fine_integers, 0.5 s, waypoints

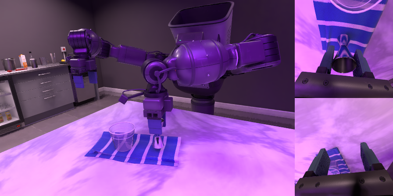R 786 -237 192, -1 -1 -100, -99 -17 1, 69. L 816 131 88, -1 1 -100, -95 -30 0, 41. Camera 1250 419 348, -77 -57 -30, -58 81 -6
78586,-23673,19210,23908,-20211,19,6886,81642,13082,8845,-25272,18585,163,4147

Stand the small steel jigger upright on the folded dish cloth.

78522,-23683,19288,23974,-20265,89,6886,81979,12944,6688,-25331,18519,123,3664
